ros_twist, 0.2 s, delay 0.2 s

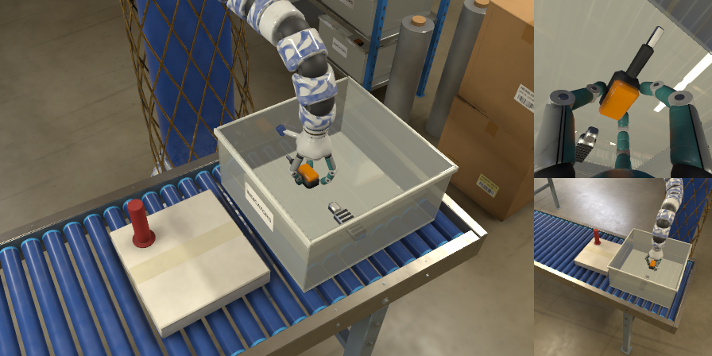R 680 -40 832, 0 0 -100, 0 100 0, 54, tips 0 -35 147, 30 18 147, -30 18 147. Camera 1404 -637 1818, -57 37 -73, 53 85 1

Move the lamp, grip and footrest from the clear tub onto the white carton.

twist: {linear: {x: 0.002, y: -0.002, z: 0.017}, angular: {x: 0.00, y: 0.00, z: 0.00}}
gripper: {position: 0.029}
thumb: {thumb_x: 0.000, thumb_y: 0.019, thumb_z: -0.004}
index: {index_x: -0.009, index_y: -0.007, index_z: -0.002}
middle: {middle_x: 0.011, middle_y: -0.009, middle_z: -0.002}
